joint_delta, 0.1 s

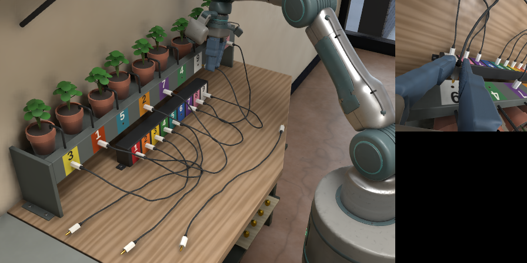R joints 28 44 63 15 82 -30, 634 -245 138, -1 30 -95, 2 95 30, 12. Torso joints 60. Base. Camera -8 1009 886, 39 -71 -58, -87 -49 1

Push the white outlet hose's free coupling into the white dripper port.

R495504494499497510488 B500500500
